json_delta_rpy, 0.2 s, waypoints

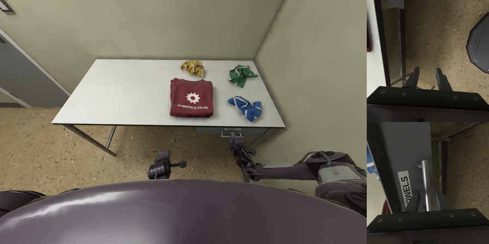R 491 -332 714, 91 0 -42, -42 0 -91, 37. L 316 87 811, 50 0 -87, -87 0 -50, 39. Base. Head 0 57. Camera 122 -2 1477, 54 0 -84, 0 -100 0

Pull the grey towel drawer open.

{"right": {"position": {"x": 0.1, "y": 0.3, "z": 0.4}, "rotation": {"roll": 0.2, "pitch": 0.1, "yaw": 0.0}, "grip": 0.00}, "left": {"position": {"x": 0.1, "y": -0.1, "z": 0.1}}}
